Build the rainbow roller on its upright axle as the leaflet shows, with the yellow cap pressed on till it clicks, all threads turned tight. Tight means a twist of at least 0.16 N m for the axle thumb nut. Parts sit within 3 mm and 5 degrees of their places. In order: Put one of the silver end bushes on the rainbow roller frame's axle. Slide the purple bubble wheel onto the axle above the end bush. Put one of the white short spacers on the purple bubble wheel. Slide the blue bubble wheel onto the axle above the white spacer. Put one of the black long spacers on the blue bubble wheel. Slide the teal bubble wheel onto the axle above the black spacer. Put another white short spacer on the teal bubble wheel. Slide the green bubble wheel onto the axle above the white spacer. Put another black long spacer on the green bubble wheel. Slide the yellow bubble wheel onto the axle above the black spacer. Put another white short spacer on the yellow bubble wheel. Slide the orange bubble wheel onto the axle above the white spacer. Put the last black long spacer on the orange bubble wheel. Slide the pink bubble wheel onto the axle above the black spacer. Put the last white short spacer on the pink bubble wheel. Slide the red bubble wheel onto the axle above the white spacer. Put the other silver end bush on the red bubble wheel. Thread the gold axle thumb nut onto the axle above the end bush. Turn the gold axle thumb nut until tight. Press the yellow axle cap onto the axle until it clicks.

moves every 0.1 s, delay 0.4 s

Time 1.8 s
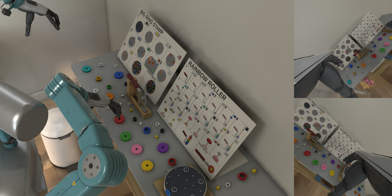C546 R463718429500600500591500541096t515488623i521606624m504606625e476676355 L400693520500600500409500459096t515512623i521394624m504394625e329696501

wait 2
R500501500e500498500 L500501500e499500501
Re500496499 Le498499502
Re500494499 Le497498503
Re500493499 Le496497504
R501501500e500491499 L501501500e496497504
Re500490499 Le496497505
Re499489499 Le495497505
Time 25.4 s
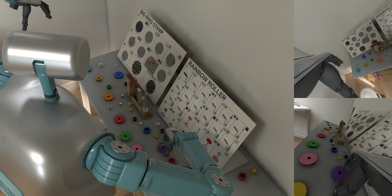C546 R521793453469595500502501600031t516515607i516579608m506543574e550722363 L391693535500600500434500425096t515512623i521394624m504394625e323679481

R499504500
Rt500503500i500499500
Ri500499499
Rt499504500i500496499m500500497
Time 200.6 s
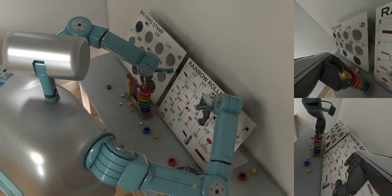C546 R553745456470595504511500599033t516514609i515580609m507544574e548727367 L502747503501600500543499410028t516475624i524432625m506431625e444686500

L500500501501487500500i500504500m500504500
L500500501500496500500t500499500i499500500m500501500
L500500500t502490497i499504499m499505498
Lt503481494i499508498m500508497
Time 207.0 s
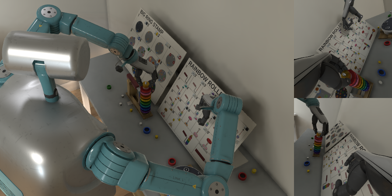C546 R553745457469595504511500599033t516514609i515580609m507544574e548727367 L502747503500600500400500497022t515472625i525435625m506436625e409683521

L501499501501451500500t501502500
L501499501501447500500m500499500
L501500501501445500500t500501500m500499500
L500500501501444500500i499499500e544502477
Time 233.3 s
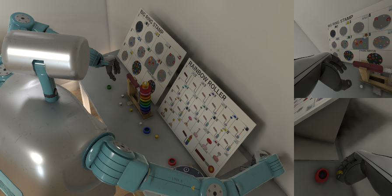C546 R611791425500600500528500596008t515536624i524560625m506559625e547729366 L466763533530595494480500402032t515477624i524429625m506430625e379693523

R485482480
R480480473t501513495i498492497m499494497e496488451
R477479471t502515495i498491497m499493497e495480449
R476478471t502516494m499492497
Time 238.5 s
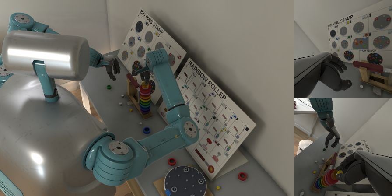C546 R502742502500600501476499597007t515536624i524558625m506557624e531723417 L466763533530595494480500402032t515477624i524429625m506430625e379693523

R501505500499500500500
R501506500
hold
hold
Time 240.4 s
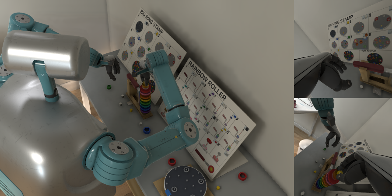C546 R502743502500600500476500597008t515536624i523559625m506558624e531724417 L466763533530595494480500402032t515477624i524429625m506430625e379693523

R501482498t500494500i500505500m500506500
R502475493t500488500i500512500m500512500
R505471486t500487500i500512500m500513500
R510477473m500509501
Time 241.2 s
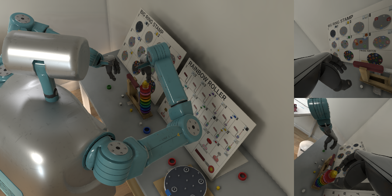C546 R504730495500600501476499597037t515521624i524573625m506573625e535719415 L466763533530595493480500402032t515477624i524429625m506430625e379693523

R511493467
R507496477
R505498486
R502499493
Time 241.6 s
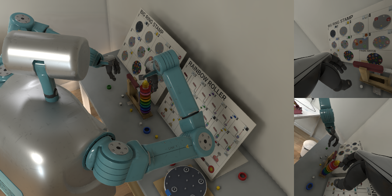C546 R509726479500600501476499597040t515519624i524574625m506574626e542720405 L466763533530595493480500402032t515477624i524429625m506430625e379693523

hold
R500500500
hold
hold
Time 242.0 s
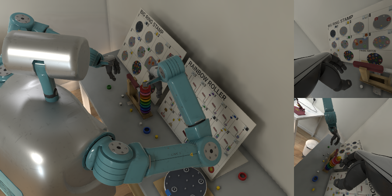C546 R512724470500600501476499597040t515519624i524574625m506574626e546720396 L466763533530595493480500402032t515477624i524429625m506430625e379693523

hold
hold
hold
hold
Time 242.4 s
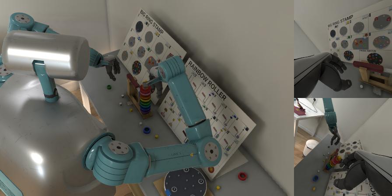C546 R512724469500600500476500597040t515519624i524574625m506574626e546720396 L466763533530595494480500402032t515477624i524429625m506430625e379693523

hold
hold
hold
hold
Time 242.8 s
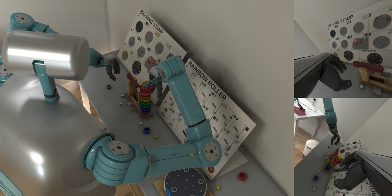C546 R512724469500600500476500597040t515519624i524574625m506574626e546720396 L466763533530595494480500402032t515477624i524429625m506430625e379693523

done
